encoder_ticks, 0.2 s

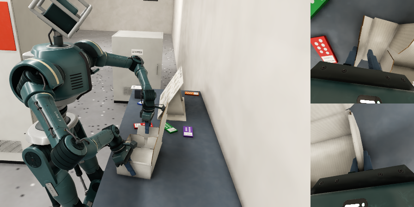R joints 58 37 -103 117 -159 76 -84, 394 -119 26, 49 -1 -87, -1 -100 1, 9. L joints 70 50 -98 110 -111 73 -117, 389 206 60, -1 0 -100, -2 -100 0, 31. Torso joints 445. Base. Camera 627 -982 753, -15 90 -40, 98 18 4
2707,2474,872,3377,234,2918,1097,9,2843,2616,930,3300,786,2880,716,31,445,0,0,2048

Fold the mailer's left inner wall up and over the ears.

2698,2466,864,3369,204,2921,1108,0,2842,2598,933,3295,791,2883,726,0,444,0,0,2048
